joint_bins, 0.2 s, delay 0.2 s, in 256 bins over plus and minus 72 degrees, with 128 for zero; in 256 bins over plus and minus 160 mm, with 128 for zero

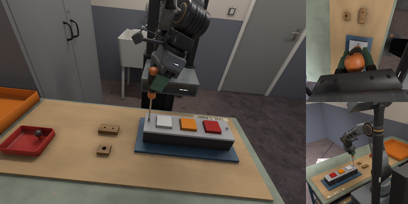R joints -6 10 113 -27 56 93, 469 -29 238, 10 -37 -92, -95 -30 1, 33. Torso joints 559. Base. Camera 880 -28 461, -81 0 -58, -7 99 8

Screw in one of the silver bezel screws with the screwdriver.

128 126 129 128 128 125 0 128 128 128 128
